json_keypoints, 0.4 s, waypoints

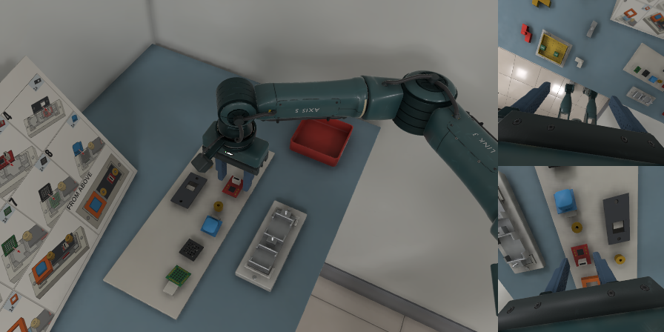R 502 -415 43, 0 0 -100, 97 -24 0, 44. L 507 89 328, 0 0 -100, 0 -100 0, 110. Base. Camera 393 62 739, 10 -59 -80, -98 -22 4
{"right": {"points": [501.7, -415.4, 163.3, 470.6, -407.3, 43.2, 533.1, -423.0, 43.3]}, "left": {"points": [507.2, 88.7, 448.4, 507.4, 23.7, 328.5, 507.4, 153.7, 328.4]}, "base": [0.0, 0.0, 0.000]}

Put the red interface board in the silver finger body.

{"right": {"points": [501.7, -416.3, 146.3, 470.7, -408.0, 26.3, 533.3, -423.6, 26.4]}, "left": {"points": [507.2, 88.5, 448.6, 507.4, 23.5, 328.6, 507.3, 153.5, 328.5]}, "base": [-0.3, 0.1, 0.000]}
